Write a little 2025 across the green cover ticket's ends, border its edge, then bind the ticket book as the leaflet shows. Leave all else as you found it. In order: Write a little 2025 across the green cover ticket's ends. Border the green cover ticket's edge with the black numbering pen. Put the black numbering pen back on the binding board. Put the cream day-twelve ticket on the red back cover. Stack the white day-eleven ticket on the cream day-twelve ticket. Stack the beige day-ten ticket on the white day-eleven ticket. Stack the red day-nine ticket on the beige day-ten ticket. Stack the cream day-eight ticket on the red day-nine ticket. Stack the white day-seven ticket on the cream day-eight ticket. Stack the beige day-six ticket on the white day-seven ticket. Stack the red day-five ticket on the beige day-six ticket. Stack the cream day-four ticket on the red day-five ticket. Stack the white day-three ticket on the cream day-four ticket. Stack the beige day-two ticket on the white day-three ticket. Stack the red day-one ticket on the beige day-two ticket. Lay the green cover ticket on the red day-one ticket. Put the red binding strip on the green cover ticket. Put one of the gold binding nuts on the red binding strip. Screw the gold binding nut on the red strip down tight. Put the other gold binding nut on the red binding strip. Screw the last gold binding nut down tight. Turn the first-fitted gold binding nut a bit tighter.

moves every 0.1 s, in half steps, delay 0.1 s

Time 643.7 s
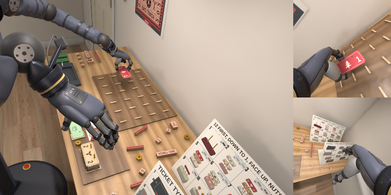C539 R478603342500600500598500482096t515488623i521606624m504606625r487607622l472604602e403593297 L483688536504600502409504458047t514487625i524425625m506424625r490457556l478458551e385615545

L479500393
L478500391e501542474
L479500393e506544470
L481500392e508548463
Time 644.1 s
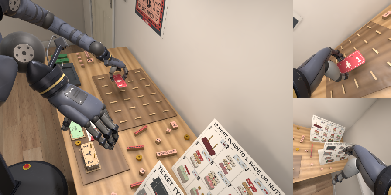C539 R478603342500600500598500482096t515488623i521606624m504606625r487607622l472604602e403593297 L478688512503600502409504458047t514487625i524425625m506424625r490457556l478458551e384625539

L479500393
L479500393
L479502393
L479500393
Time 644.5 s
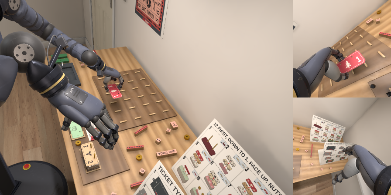C539 R478603342500600500598500482096t515488623i521606624m504606625r487607622l472604602e403593297 L474688489503600502409504458047t514487625i524425625m506424625r490457556l478458551e386636528

L479500393e518548438
L479500393e521544435
L479500393e519542429
L479500393e517540424
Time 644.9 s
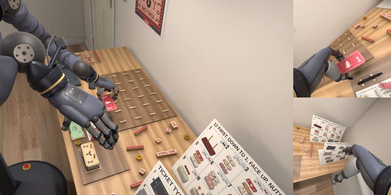C539 R478603342500600500598500482096t515488623i521606624m504606625r487607622l472604602e403593297 L469688465503600502409504458047t514487625i524425625m506424625r490457556l478458551e390647514

L479502395e518536419
L479502395e517532417
L479500393e517526416
L479500393
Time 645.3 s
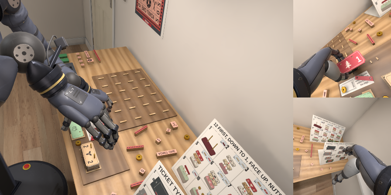C539 R478603342500600500598500482096t515488623i521606624m504606625r487607622l472604602e403593297 L465688442503600502409504458047t514487625i524425625m506424625r490457556l478458551e394654496

L479500393499500503500
L478500395
L480502397e512506415
L481512405e509500425
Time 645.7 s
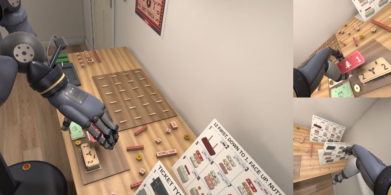C539 R478603342500600500598500482096t515488623i521606624m504606625r487607622l472604602e403593297 L460689418502600502409503458047t514487625i524425625m506424625r490457556l478458551e396656476

L484520419
L490534453
L496542482
L497530499
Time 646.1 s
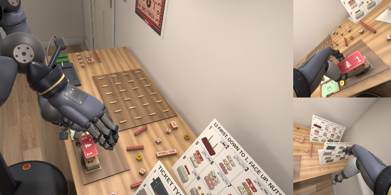C539 R478603342500600500598500482096t515488623i521606624m504606625r487607622l472604602e403593297 L458695407502600502409503458047t514487625i524425625m506424625r490457556l478458551e396656466

hold
hold
hold
hold
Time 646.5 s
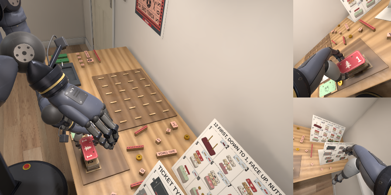C539 R478603342500600500598500482096t515488623i521606624m504606625r487607622l472604602e403593297 L458697407502600501409503458047t514487625i524425625m506424625r490457556l478458551e395656467

hold
hold
L503506501
L505514502
L505514502
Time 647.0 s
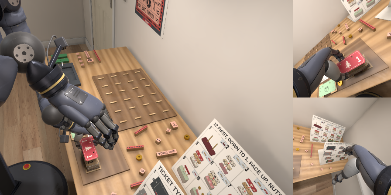C539 R478603342500600500598500482096t515488623i521606624m504606625r487607622l472604602e403593297 L458698407502600501409503458047t514487625i524425625m506424625r490457556l478458551e395656467

L503512501
L500508500
hold
hold
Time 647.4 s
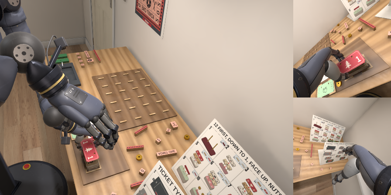C539 R478603342500600500598500482096t515488623i521606624m504606625r487607622l472604602e403593297 L459700407502600501409503458047t514487625i524425625m506424625r490457556l478458551e395656467

hold
hold
L498510501501500502500
L498520501
L500524500501500502500
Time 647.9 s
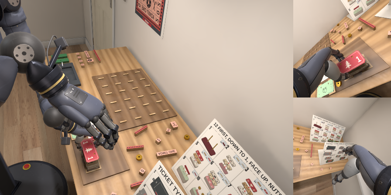C539 R478603342500600500598500482096t515488623i521606624m504606625r487607622l472604602e403593297 L459701407501600502409502458047t514487625i524425625m506424625r490457556l478458551e395657467

L500522500503500501500
L500516500
L500508500
hold
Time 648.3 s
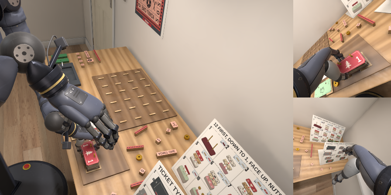C539 R478603342500600500598500482096t515488623i521606624m504606625r487607622l472604602e403593297 L459706407501600503409502458047t514487625i524425625m506424625r490457556l478458551e395656466

L498500501
Lt500487498i500506499m499506498
L499500498
L502500499
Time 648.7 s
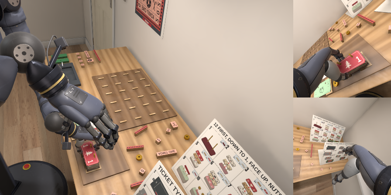C539 R478603342500600500598500482096t515488623i521606624m504606625r487607622l472604602e403593297 L458706407501600503409502458047t514487624i524425625m506425625r490457556l478458551e395657466

hold
hold
L500502500
hold
